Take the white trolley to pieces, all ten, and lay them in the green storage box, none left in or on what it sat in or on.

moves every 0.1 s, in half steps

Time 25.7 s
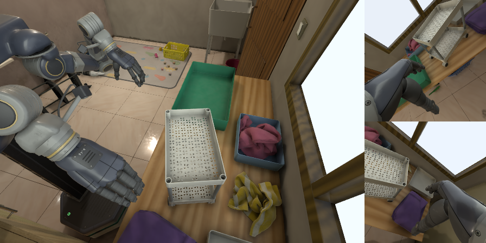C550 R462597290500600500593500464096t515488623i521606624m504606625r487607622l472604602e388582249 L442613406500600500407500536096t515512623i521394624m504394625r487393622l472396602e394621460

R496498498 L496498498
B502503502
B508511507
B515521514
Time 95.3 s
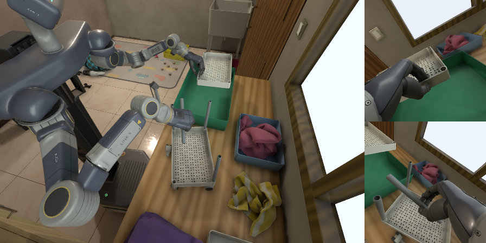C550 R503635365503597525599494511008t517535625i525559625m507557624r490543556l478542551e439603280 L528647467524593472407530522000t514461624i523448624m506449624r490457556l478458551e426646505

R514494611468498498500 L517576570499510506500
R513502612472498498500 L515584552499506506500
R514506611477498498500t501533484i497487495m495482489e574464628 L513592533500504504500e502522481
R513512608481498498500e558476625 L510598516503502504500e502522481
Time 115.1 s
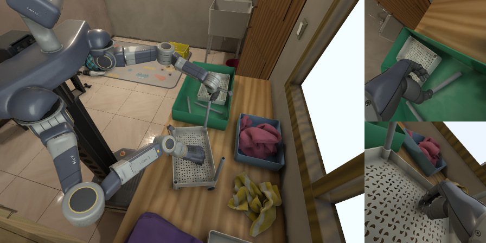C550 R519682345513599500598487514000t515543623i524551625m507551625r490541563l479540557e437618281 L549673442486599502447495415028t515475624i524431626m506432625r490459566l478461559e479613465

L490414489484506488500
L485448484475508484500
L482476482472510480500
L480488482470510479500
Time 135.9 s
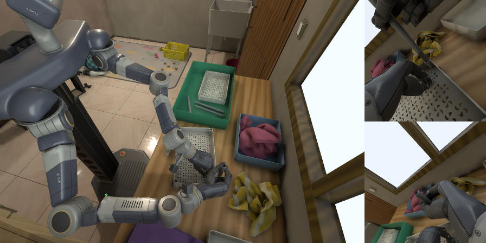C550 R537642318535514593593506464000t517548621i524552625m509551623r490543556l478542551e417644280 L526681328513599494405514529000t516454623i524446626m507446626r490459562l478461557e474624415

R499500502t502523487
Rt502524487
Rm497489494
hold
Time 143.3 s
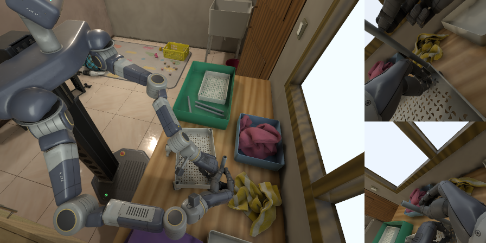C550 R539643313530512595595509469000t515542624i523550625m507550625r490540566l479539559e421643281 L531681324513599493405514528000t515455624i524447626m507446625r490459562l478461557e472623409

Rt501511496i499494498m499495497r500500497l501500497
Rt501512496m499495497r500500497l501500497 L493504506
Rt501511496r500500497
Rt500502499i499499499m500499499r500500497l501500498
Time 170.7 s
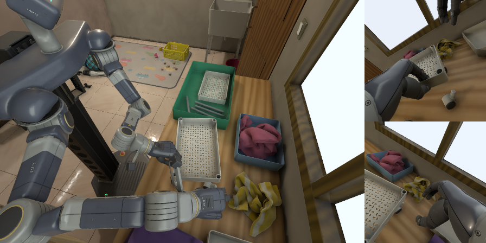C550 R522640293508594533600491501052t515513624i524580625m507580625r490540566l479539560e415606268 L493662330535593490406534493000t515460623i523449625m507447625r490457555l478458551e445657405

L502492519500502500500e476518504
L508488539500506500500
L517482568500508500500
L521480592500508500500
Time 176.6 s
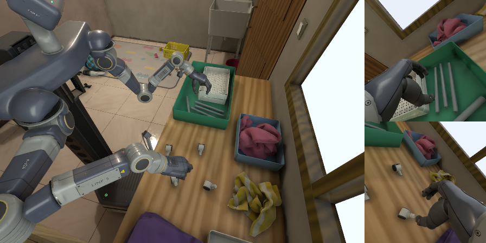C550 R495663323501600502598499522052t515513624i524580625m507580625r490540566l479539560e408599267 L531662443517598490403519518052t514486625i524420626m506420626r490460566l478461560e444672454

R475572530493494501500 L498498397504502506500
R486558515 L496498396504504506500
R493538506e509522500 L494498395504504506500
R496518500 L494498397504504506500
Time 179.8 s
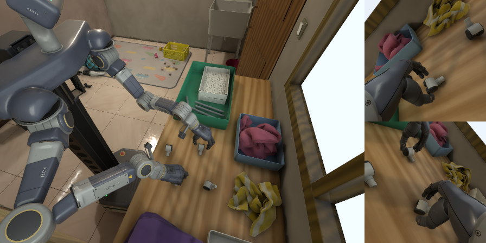C550 R493688325500600500598500521048t515515624i524578625m507579625r490540566l479539560e411615268 L528688369500600500404500528047t515483625i524422626m506422626r490460566l478461560e451664428

R498524504t500505500i500495500m500495500 L497524501t500493500i500505500m500505500
R498514504t500504500i500495500m500495500 L498514504t500494500i500506500m500506500
Rt500504500i500495500m500495500 L498504504t500495500i500506500m500505500
R497500501i500495500m500495500 L499500502t500494500i500506500m500506500
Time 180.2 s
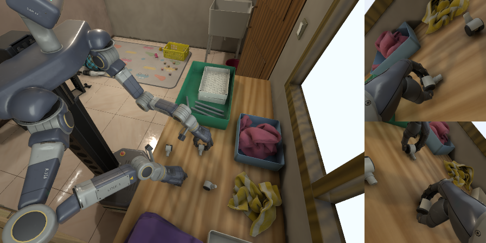C550 R493691325500600500598500521037t515520624i524572625m507572625r490540566l479539560e411618268 L528690369500600500404500528033t515476625i524429626m506429626r490460566l478461560e450666429

R497500501t500503500i500495500m500495500 L499500502t500494500i500506500m500506500
Rt500504500i500495500m500495500 Lt500499500i500501500m500506500
Ri500495500m500495500 Lt500494498i499503499m500502499
Rt500499500i500494500m500494500 Lt501487496i499506498m500504497r500500498l501499498
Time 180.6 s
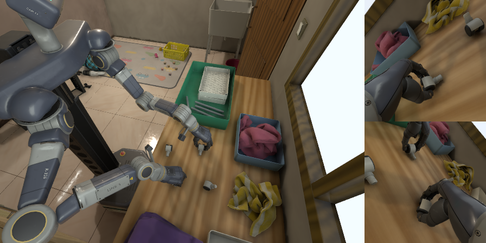C550 R493691325500600500598500521030t515522624i524567626m507567626r490540566l479539560e411618268 L528691369500600500404500528030t515476625i524431626m506431626r490460566l478461560e450666429

Rt500504499i499498499m500498499 Lt502480494i499508498m500506497r500500497
Rt501512498i499496499m499496498r500500498l500500498 Lt502480495i499509498m500508497l501499497
Rt502520496i499495498m499495497r500500497 Lt502482495r500500497
Ri499493498m499493497l501500497 Lr500500497l501500498
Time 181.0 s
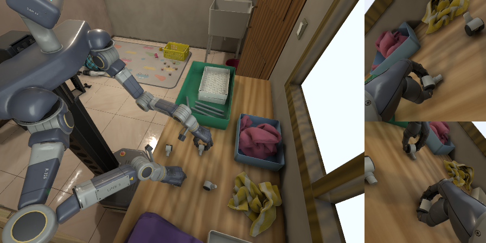C550 R493691325500600500598500521028t515523624i524566626m506567625r490540564l479539558e411618268 L528691369500600500404500528028t515474624i524431625m507431625r490460563l479460557e450666429

Rt501518496i499491498m500491497r500500497l501501497 Li499510498l500500498
Ri499490497r500500497 L499496502r500500497l500500498
R498492504l500500498 L499492502
R498478504r500500497l500500498 L497478501r500499497l500499498
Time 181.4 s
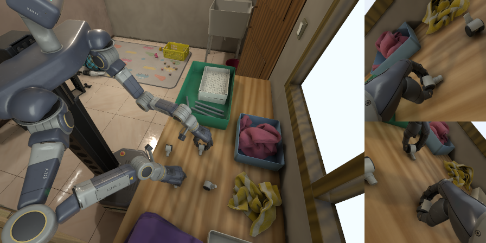C550 R493690325500600500598500521028t515523624i524566625m506566625r490540561l479540555e411618268 L528690369500600500404500528028t515474624i524431626m507431625r490460560l479460554e450665429

R500462504 L497458505500502500500
R503440517r500501497l500501498e516458499 L498432514500506500500
R511428538499500502500 L497414530500508500500r500499498l500499498
R519438567498500504500 L496412551501516498500
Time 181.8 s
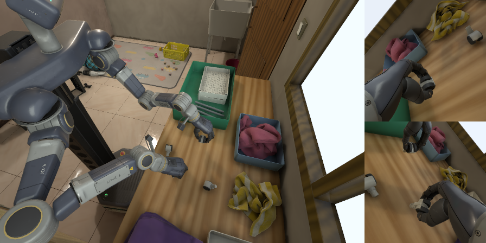C550 R495678331500600500598501521028t515523624i524566625m506566625r491541558l479541553e415610268 L527674373501600501406500533028t515474624i524431626m507431625r490459557l478459552e454663429

R527456588498500504500r499501498l500501498e587484532 L494418568501522498500
R530466596498498504500e596488546 L494424579501524498500r500499499
R530466596e592488553 L494430583503526499500
R530466596501500503500e588486557 L496446591503528499500
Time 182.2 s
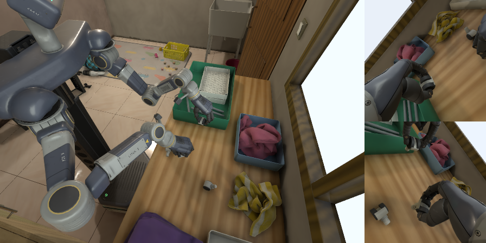C550 R502670352497600499598503522028t515523624i524566625m506566625r490542556l478541551e435607277 L527658391503600502414501550028t515474624i524431626m507431625r490458556l478458551e458661435

R530466594500500504500e584486566 L497462600501530498500e509494522
R530464594498498504500e578486573 L496480607501530498500e504498557
R528466595499498502500e569486575 L496496607504530497500
R530466596499500502500e564484584 L499498610504530497500
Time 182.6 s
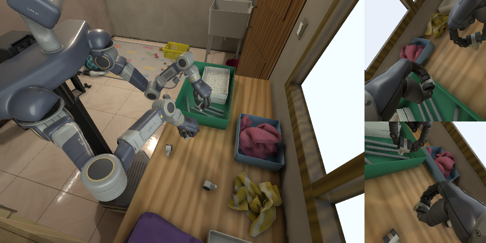C550 R509662372494600498597506523028t515523624i524566625m506566625r490542556l478541551e452603293 L527655414505600502428502569028t515474624i524431626m507431625r490458556l478458551e459660447

R530466596499500502500e555486584 L499498608501532498500
R529468593499498502500e550490590 L499498608503532499500
R528470595500498504500e542488593 L498498607504530497500
R525478596 L498498607502530496500
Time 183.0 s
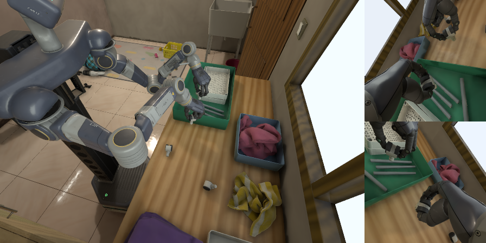C550 R516656394490600498597510523028t515523624i524566625m506566625r490542556l478541551e463600313 L527655438508600502446502584028t515474624i524431626m507431625r490458556l478458551e459658458

R522486597499500502500 L498500607504530497500
R522490599499500502500 L499496606504532497500
R521496601499498502500e515502609 L497498605504532497500e501458572
R522500599499498502500e504502613 L499496606504530497500e493450590
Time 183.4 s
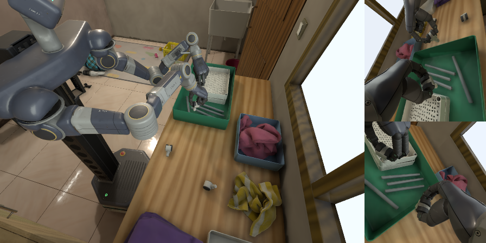C550 R522655416488599496596512524028t515523624i524566625m506566625r490542556l478541551e468600336 L528654462510599502468502595028t515474624i524431626m507431625r490458556l478458551e460652472

R520508594e495510613 L499496606504530497500e489440592
R514538578502500501500 L497498605502530496500e490434582
R511566556502500501500 L498504603502528496500e496434560
R505588527 L499530590504526497500
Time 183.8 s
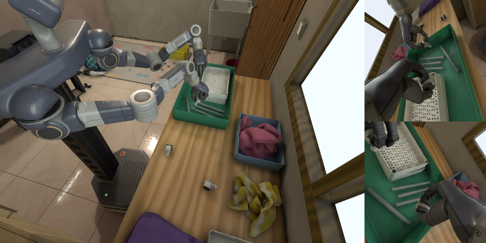C550 R525665433486599496596514524028t515523624i524566625m506566625r490542556l478541551e467605357 L528656486513599500489501599028t515474624i524431626m507431625r490458556l478458551e458638489

R499596506 L502558570504522497500
R500584496 L503582537
R502562487 L500594509501504498500
R502536477 L498588499
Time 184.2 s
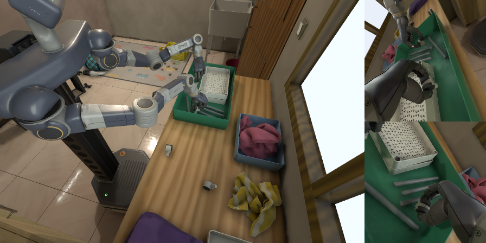C550 R526682432487599497596514524028t515523624i524566625m506566625r490542556l478541551e466615360 L529675493514599500497501600028t515474624i524431626m507431625r490458556l478458551e458637490

R504518469 L492570498
R505516467e505506480 L479542501
R503522470e504506486 L469522505
R500526482 L465518508
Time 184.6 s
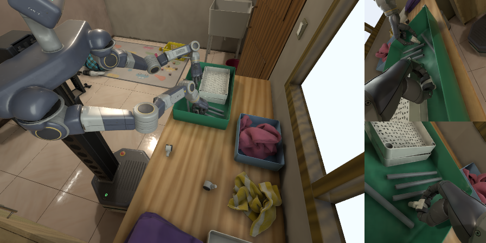C550 R527687425487599497596513524028t515523624i524565625m506566625r490542556l478541551e467617354 L525684494514599500497500600028t515474624i524431626m507431625r490458556l478458551e454644490

R499524493t501513497i499494499m500494498r500501500 L469522505
R499516497t500504500i500498500m500498500 L481524502
Rt500499500i500501500m500501500r500499500 L491524500t502488497i499507498m499506498
Rt500498500i500502500m500502500r500499500 L495514497t501496500i500502500m500502500
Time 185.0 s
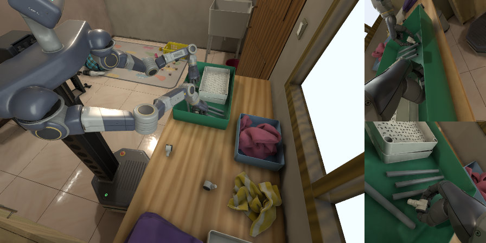C550 R527690425487599497596513524031t515521625i524567626m507567626r490542556l478541551e466619354 L522689495514599500497500600029t515474624i524431626m506431625r490458556l478458551e451648490

Rt500497500i500504500m500504500 L496504498t500501500i500499500m500499500
Rt500496500i500505500m500506500 Lt500502500i500498500m500497500
Rt500495500i500508500m500508500r500500503l501498503 Lt500503500i500496500m500496500
Rt500498500r500499503l500498505 L497498496t500505500i500496500m500496500
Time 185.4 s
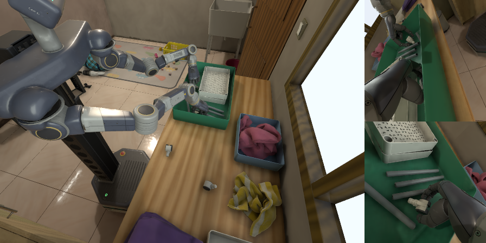C550 R527690425487599497596513524042t514517625i524573626m507575626r490541557l479540552e466619354 L522690496514599500497500600035t515477625i524427626m506427625r490458556l478458551e450648489

R497498496r500499507l500499504 Lt500506500i500495500m500496500r500502503l500500503
Rl500500502 Lm500497500r500502506l501502505
Rr500500503l501500502 Lr500501505l500501503
R496494498t501497500i499504500m500504500r500500502 L496494498t500503500i500498500m500497500r500500503l501502504
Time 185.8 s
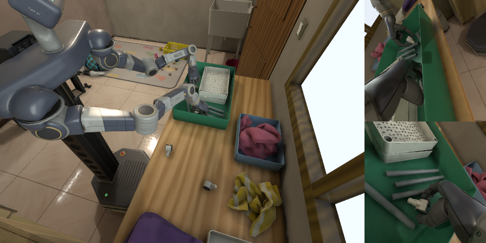C550 R527690425487599497596513524044t514517625i524576626m507577626r490540563l479540556e466619354 L522690495514599500497500600044t515482625i524423626m506424625r490460561l478460555e450648489

R496480498r500500502l500500502 L496480498t500505500i500496500m500496500r500500502l501501504
R498460499t500497500r500500502l500500502 L498458499m500496500r500500502l501501503
R498430499r500500502 L499428497r500500502l500500502
R496408494500498500500l500500502e509454491 L496406494r500500502l500500501
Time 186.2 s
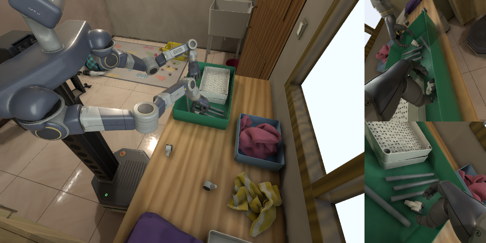C550 R527678425487599497596513524051t515514625i523580626m507581626r490540566l478539558e467615353 L522678495514599500497500600052t515487625i524420626m507420625r490460564l479461559e451646490

R497400479500494500500e508448473 L491400478499494502500r500500502e505478513
R498412457500490500500e508458451 L485410457499486502500r500500502e488490516
R499444427503482499500e506478418 L479444428499478502500e467516513
R500474402504476497500e500498394 L472476405498472504500e453538506
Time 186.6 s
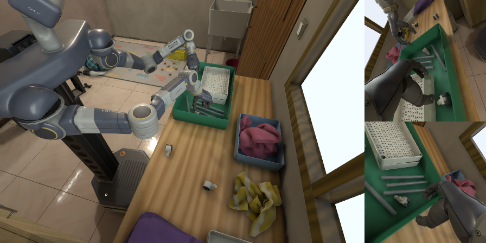C550 R527663413489599496593512535051t515514625i523580626m507581626r490540566l478540559e469606340 L518663484513599502485500599052t515487625i524420626m507420625r490460566l479461559e448646494

R503492391504474497500e491510389 L469492392496468503500e453542500
R503498391504472497500e483516397 L468498390496466503500e460546486
R500500394503472499500e475518404 L468500394496468503500e474548470
R500500394501472498500e469520412 L468498394496468503500e482546463
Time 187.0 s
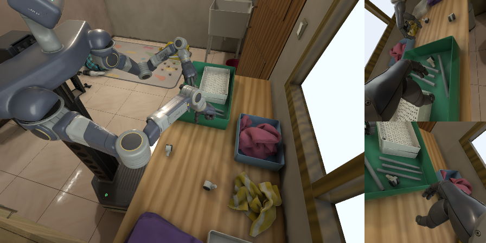C550 R528662389491600496584509553051t515514625i523580626m507581626r490540566l478540560e465608316 L511662460510599503461501592053t515487625i524420626m507420625r490460566l479461559e439656491

R502500393502472496500e465524419 L468498394496466503500e488540461
R502500393504472497500e463526429 L470498395496466503500e492534461
R502498393504472497500e463526438 L470498395496468503500e498528462
R503500391502472496500e463526447 L468498394496468503500e505524461
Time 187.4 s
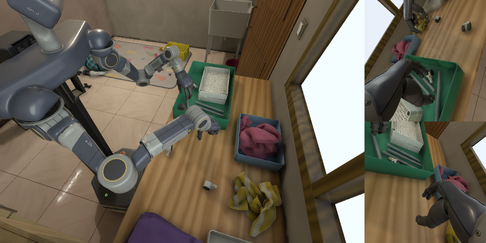C550 R529662366495600497571506570051t515514625i523580626m507581626r490540566l478540560e456613299 L505662437507600503439502579053t515487625i524420626m506420625r490460566l479461559e437664482

R502500393502472496500e467524458 L468498394496466503500e512518461
R502500393501472498500e471522468 L469498397496466503500
R502500393501472498500e474514475 L469500397496468503500
R502500393504472497500e482510482 L469500397496468503500
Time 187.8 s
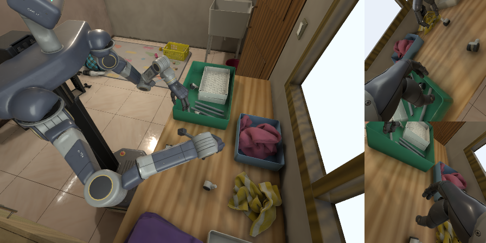C550 R530663342498600498555503584051t515514625i523580626m507581626r490540566l478540560e449618291 L498662414505600503421502561053t515487625i524420626m506420625r490460566l479461559e442666473

R502500393502472496500 L469498397496468503500
R502510399502472496500 L469498397496466503500
R500536416501476498500 L469498397497466501500
R501556438501484498500 L469500397497466501500
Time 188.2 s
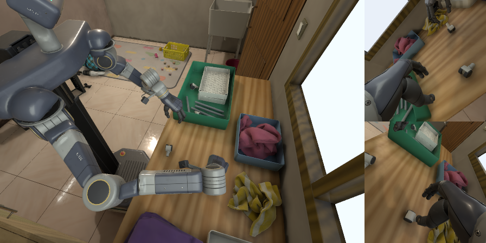C550 R530668321500600500538500592051t515514625i523580626m507581626r490540566l478540560e447621290 L491662391503600502408502539053t515487625i524420626m506420625r490460566l479461559e453664459

R499552469499490497500 L469502397496468503500
R498538490498496499500 L469508401496470503500e538474410
R497518501 L473532416496474503500e515488432
L480554440497480501500
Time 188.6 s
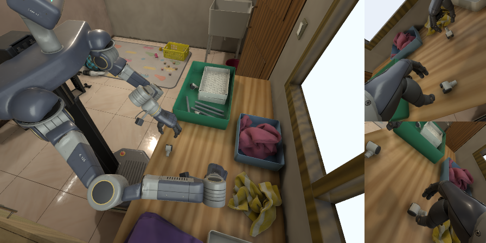C550 R530675318500600500536500593051t515514625i523580626m507581626r490540566l478540560e448624292 L485667370500600501402500519053t515487625i524420626m506420625r490460566l479461559e460660441

L488554470499488502500
L493540492
L497520501
hold
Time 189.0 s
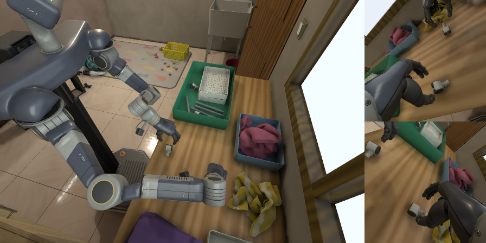C550 R530675318500600500536500593051t515514625i523580626m507581626r490540566l478540560e448624292 L484674368500600500401499515053t515487625i524420626m506420625r490460566l479461559e456663439

hold
L499500502
R499506502500504500500 L501508503498502499500
R499518502500508500500e498504499 L501520503498504499500
R499532502500510500500 L501532503500504500500
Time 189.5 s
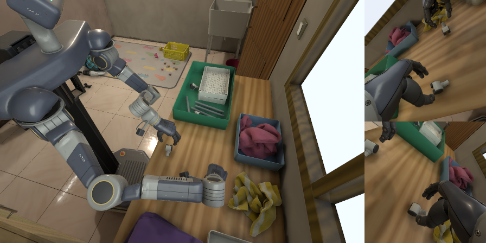C550 R531677318500600500538500592051t515514625i523580626m507581626r490540566l478540560e447625291 L485677368500600500401500517053t515487625i524420626m506420625r490460566l479461559e455664441

R499542502500508500500 L501542503
R499546502500504500500 L499546502
R499542502t500505500i500496500m500495500 L497544501t500496500i500505500m500504500
R497534501i500495500 L499534502t500495500m500505500
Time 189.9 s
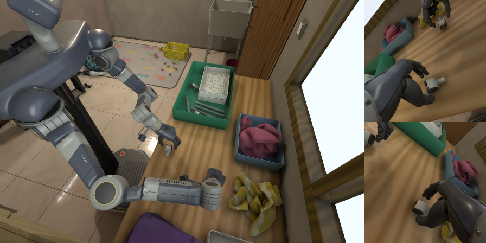C550 R531687318500600500542500591050t515514625i523579626m507580626r490540566l478540560e447629293 L485687368500600500402500517051t515486625i524420626m506420625r490460566l479461559e450668443

R497526501t500505500i500495500m500494500 L499524502t500495500i500506500m500505500
R497514501t500505500i500495500m500494500 L499514502t500495500i500506500m500505500
R498504504t500505500i500494500m500494500 Lt500496500i500507500m500505500
Ri500494500m500494500 L496502503t500495500i500506500m500505500
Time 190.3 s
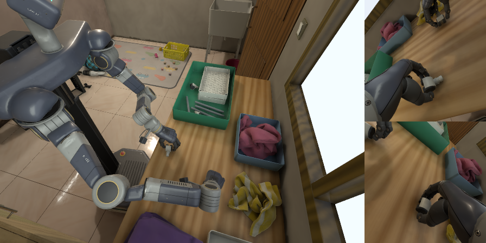C550 R531691318500600500542500591036t515521625i523572626m507572626r490540566l478540560e447631294 L485690368500600500402500517038t515480625i524428626m506427625r490460566l479461559e448669444

R496500503t500505500i500494500m500494500 Lt500495500i500507500m500505500
Rt500505500i500494500m500494500 Lt500495500i500507500m500505500
R497498501t500501500i500499500m500499500 Lt500499500i500502500m500505500
Rt501508498i500497499m499497498r500500499l501500499 Li499501499m500506500
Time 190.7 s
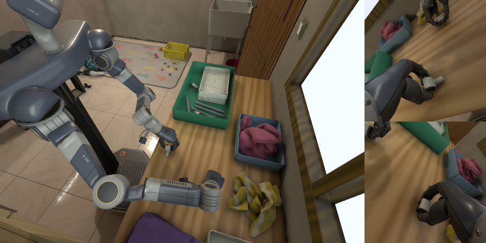C550 R531691318500600500542500591030t515522625i524567626m507567626r490540566l478540560e447631294 L485690368500600500402500517031t515478625i524433626m506432626r490460566l479461559e448669445

Rt501515496i499494498m499494497r500500497l501500498 Lt501491498i499506498m500502499
Rt502519495i499491498m499491497l501500497 Lt501484496i499509498m500504498r500500497l500500498
Rr500500497 Lt501478494i499511497m499506496l501500497
Ri499490497m500491497r500500497l501500498
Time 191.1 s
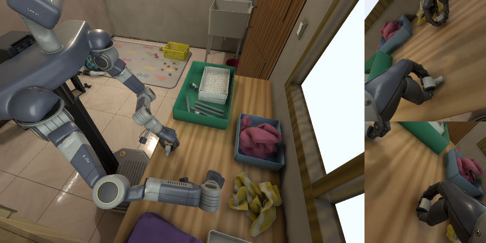C550 R531691318500600500542500591028t515524624i523568626m506567625r490540563l479540557e447631294 L485691368500600500402500517028t515476624i524434626m507433625r490460564l479461558e448669445

Rr500500497l500500498 Lt502481495i498512497m499508497r500500497l501499497
Rr500500497l500500498
Lr500500497l500500498
Rt501518495i499491498r500501497l500501498 Lr500500497l500500498
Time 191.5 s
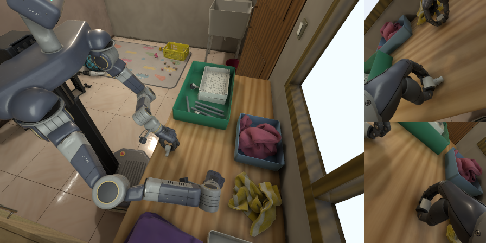C550 R531691318500600500542500591028t515524624i523567625m506567625r490540560l479540554e447631294 L485691368500600500402500517028t514476624i524434626m506433625r491460561l479460555e448669445

R497496501 L499496502
R497484501 L499486502r500499497l500499498e513492500
R498470504r500501498l500501498 L497470501e520486496
R496450514 L501446512500504500500e523482498
